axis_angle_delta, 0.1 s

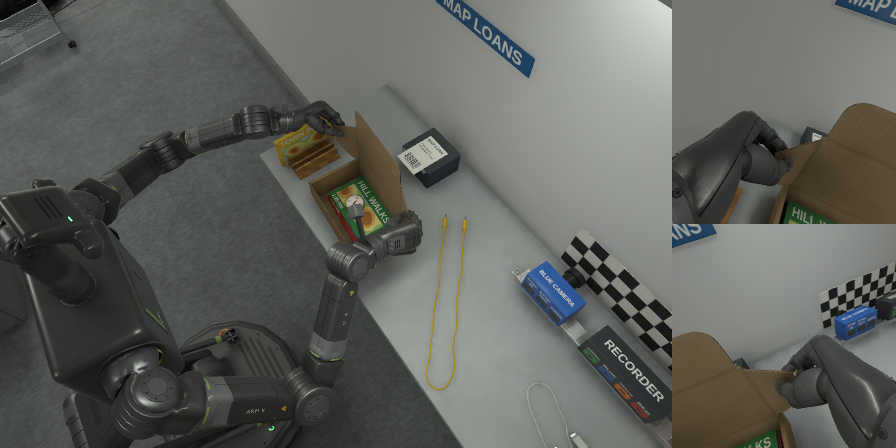R 663 -109 183, 53 63 -58, 80 -60 8, 0, tips 13 42 123, 16 53 126, 6 44 69, -10 40 61, -21 40 55. L 668 186 183, 49 -65 -58, -83 -55 -8, 0, tips 14 -41 123, 17 -53 124, 4 -53 125, -13 -52 122, -27 -50 109. Base. Camera 321 -563 1185, 17 46 -87, 85 -51 -10

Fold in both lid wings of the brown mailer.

right position: -0.5 1.1 -0.2; rotation: 0.02 -0.01 -1.00 9.0; thumb: 0.7 3.1 -1.6; index: 0.8 -3.6 -2.1; middle: 0.0 0.0 -0.2; ring: 0.0 0.0 -0.2; little: 0.0 0.0 -0.1
left position: -0.5 -0.8 -0.1; rotation: -0.05 0.04 1.00 9.6; thumb: 0.7 -3.1 -1.7; index: 0.2 1.8 -0.8; middle: 0.1 1.1 -0.5; ring: 0.1 0.5 -0.2; little: 0.0 0.0 0.0
base: 0.0 0.0 0.0
